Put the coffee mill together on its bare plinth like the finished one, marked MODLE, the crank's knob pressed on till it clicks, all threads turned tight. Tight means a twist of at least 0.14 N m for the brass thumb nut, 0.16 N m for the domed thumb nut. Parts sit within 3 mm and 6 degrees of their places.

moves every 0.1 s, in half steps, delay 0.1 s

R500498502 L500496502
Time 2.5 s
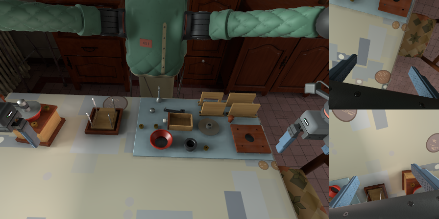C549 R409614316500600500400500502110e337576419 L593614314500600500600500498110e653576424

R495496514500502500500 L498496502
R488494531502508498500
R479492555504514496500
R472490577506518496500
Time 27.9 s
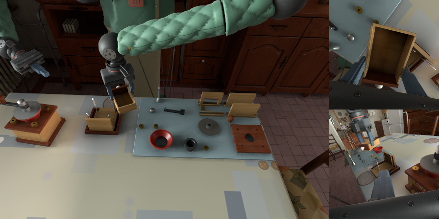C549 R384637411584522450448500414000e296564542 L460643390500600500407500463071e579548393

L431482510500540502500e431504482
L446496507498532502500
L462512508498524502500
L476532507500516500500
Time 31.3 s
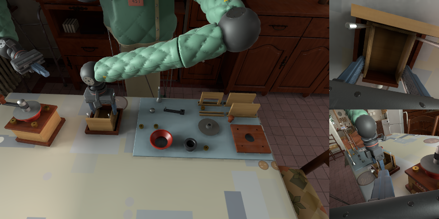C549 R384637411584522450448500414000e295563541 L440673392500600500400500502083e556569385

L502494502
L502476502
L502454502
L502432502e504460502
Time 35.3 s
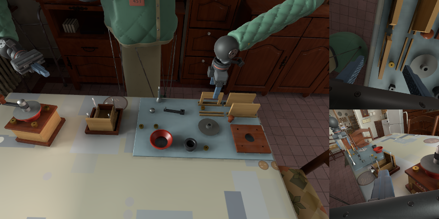C549 R384637412584522450448500414000e295564541 L562658415500600500498500400083e664558473

L500538504
L502524502
L502510502500500502468
hold
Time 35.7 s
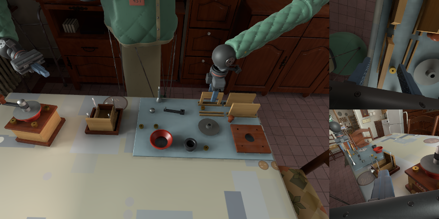C549 R384637411584522450448500414000e295563541 L561666415500600500498500400047e663562470

hold
hold
hold
L502498502498500500464
hold
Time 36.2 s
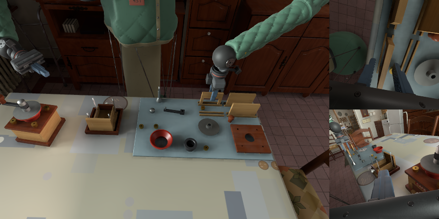C549 R384637411584522450448500414000e295563541 L561666415500600500498500400036e663562470

L500498502500500500500
hold
hold
hold
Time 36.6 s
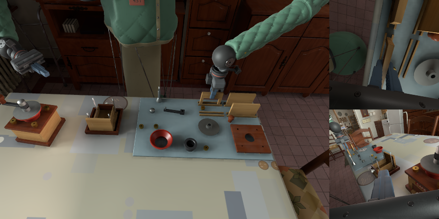C549 R384637411584522450448500414000e295563541 L561666415500600500498500400009e663562470

L502480502
L498460502
L482448501e491474487
L464450500e486470469
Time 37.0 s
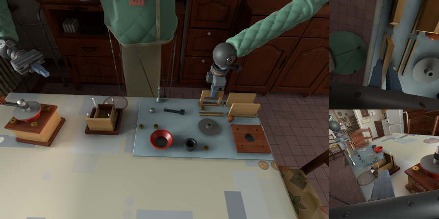C549 R384637411584522450448500414000e295563541 L561662414500600500498500400009e663561471

L448458495e473478446
L434468492e464480428
L418474490e449480407
L404476489e438484394
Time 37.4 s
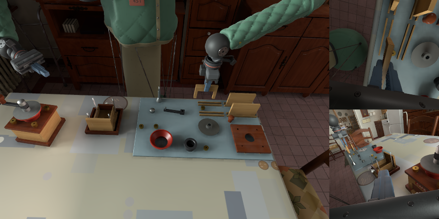C549 R384637411584522450448500414000e295564541 L550654413500600500498500400009e658555461

L398478491e428486392
L398476491
L396474490
L396476490
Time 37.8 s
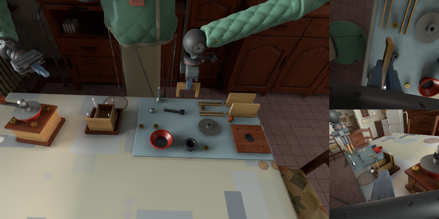C549 R384637411584522450448500414000e295564541 L528649410500600500498500400009e643551438

L400478489e411488411
L398476491e404484415
L396474488e402486421
L400476491e406492431
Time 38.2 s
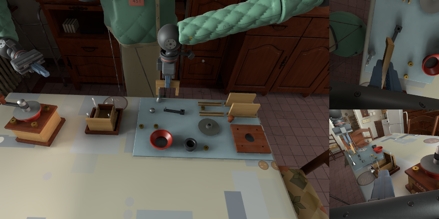C549 R384637411584522450448500414000e295563541 L505644408500600500498500400009e624548418

L400476489e399496434
L400476491e401492441
L398476491
L398478491
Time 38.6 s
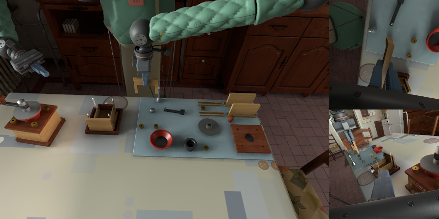C549 R384637411584522450448500414000e295563541 L483639405500600500498500400009e602545404

L404482489
L410486491e406500463
L420494492e414502469
L428502494e421510474
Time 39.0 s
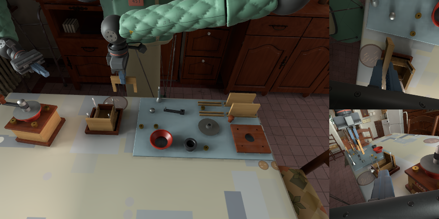C549 R384637411584522450448500414000e295563541 L461636402500600500498500400009e582545395

L438512495
L446518495
L456526496
L466536498
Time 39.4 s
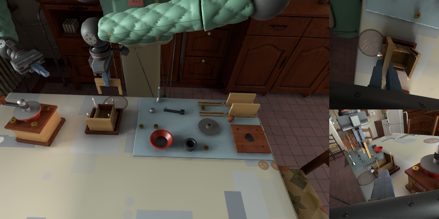C549 R384637411584522450448500414000e295563541 L447638400500600500498500400009e567547390

L476544499
L484546501e466528490
L492540502
L496526502
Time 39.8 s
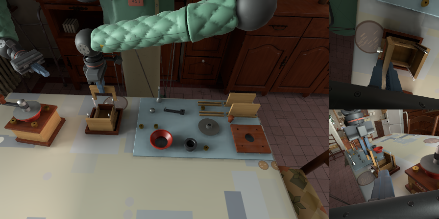C549 R384637411584522450448500414000e295563541 L440648400500600500498500400009e560554387

L500514504
hold
hold
L502496502
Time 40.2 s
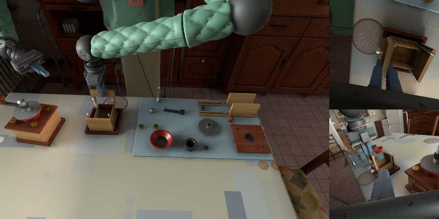C549 R384637411584522450448500414000e295563541 L440652400500600500498500400009e559556387

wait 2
L502510502
L502526502
L500536504
L500538502
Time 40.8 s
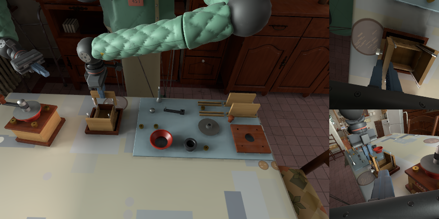C549 R384637411584522450448500414000e295563541 L440655400500600500498500400009e558558387

L502532502
L502520502
L502508502
hold
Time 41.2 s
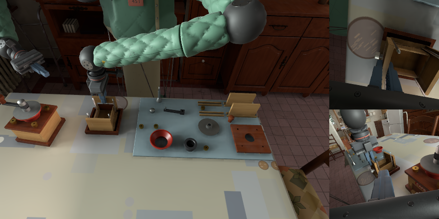C549 R384637411584522450448500414000e295563541 L440663400500600500498500400009e557563386

L502498502
hold
hold
L502502502
L502506502
